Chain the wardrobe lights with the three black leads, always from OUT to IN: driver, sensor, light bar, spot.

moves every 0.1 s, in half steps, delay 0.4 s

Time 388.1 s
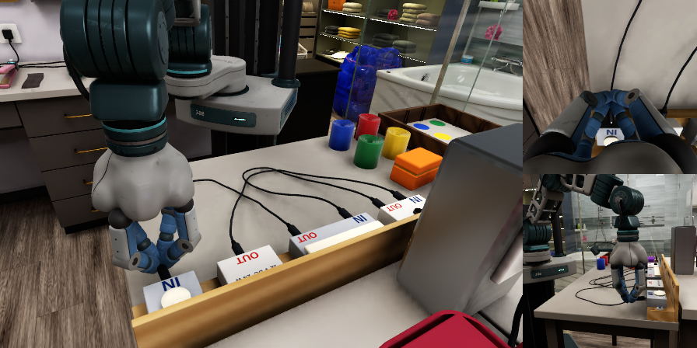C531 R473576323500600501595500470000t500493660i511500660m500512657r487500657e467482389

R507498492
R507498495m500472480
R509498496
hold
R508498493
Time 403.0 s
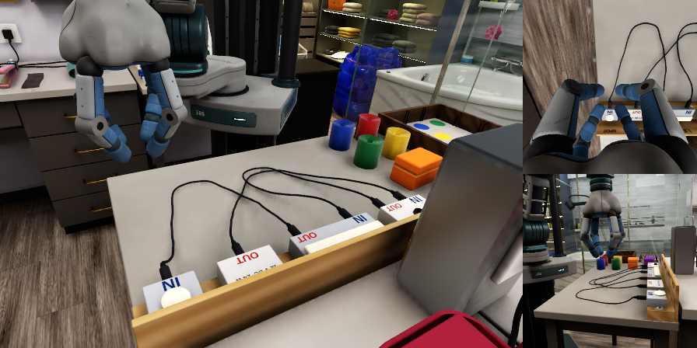C531 R466543339500600500595500470033t500474658i526500657m500526658r474500658e462466410

done
